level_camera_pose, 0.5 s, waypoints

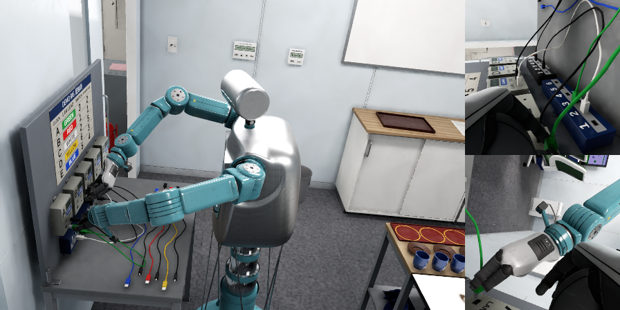R -416 847 1221, -76 58 -31, 38 0 -93, 14, tips 15 27 124, 15 67 125, 7 44 74. L -443 957 1182, -74 67 1, -1 0 -100, 3, tips 15 -35 124, 16 -60 125, 7 -45 62. Base. Camera 1138, 5 46 88, 99 -10 0
R396712555424558469538500407014t500500500i500500500m500500500 L389739545426567501499500400003t500500500i500500500m500500500 B500500500

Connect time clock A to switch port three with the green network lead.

R396712555424558469538500407013t500499500 L387739545428570500501501400000t501493498i501507498
